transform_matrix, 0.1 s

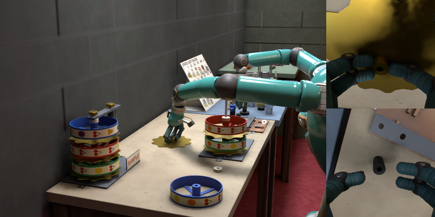R 486 -341 67, -3 7 -100, -45 89 8, 40, tips 0 -29 130, 12 28 131, -12 28 131. L 701 72 5, 26 -15 -96, 19 98 -10, 17, tips 0 19 129, 12 -16 129, -12 -15 131. Base. Camera 82 1750 597, 35 -90 -24, -93 -36 -1
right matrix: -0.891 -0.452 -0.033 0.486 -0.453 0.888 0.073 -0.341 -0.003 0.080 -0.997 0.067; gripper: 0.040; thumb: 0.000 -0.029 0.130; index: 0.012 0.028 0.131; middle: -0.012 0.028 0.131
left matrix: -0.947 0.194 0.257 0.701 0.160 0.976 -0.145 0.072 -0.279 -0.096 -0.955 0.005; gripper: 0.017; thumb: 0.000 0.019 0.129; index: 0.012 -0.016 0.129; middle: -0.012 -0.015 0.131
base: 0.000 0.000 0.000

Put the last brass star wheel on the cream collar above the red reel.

right thumb: 0.000 -0.030 0.130; index: 0.012 0.029 0.130
left matrix: -0.946 0.197 0.256 0.699 0.164 0.976 -0.146 0.072 -0.278 -0.097 -0.956 0.014; gripper: 0.002; thumb: 0.000 0.002 0.119; index: 0.012 -0.006 0.123; middle: -0.012 0.002 0.121
